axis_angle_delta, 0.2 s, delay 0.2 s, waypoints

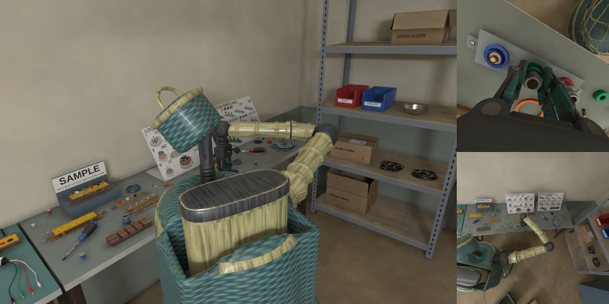R 602 -291 47, 1 1 -100, -51 86 0, 30. Base. Camera -663 253 735, 84 -38 -39, -43 -90 -6

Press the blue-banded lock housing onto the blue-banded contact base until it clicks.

position: 0.0 0.0 0.3; rotation: -0.55 0.84 0.01 0.1; gripper: 4.3
base: 0.0 0.0 0.0
